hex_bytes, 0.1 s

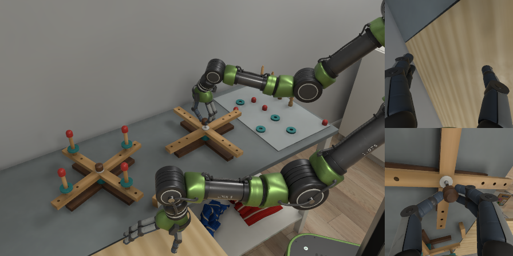R 56 911 1221, 9 98 -17, 79 -18 -59, 19, tips 0 -17 144, 12 19 146, -12 19 146. L -108 882 601, -53 85 -6, 84 53 9, 126, tips 0 75 145, 12 -74 147, -12 -74 147. Base. Camera 1033, 0 62 79, 100 -1 0

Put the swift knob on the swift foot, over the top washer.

8008007FA8178107F7F738007FF80D800800800800800800800800800800800800000800800800800800800800800800800800800
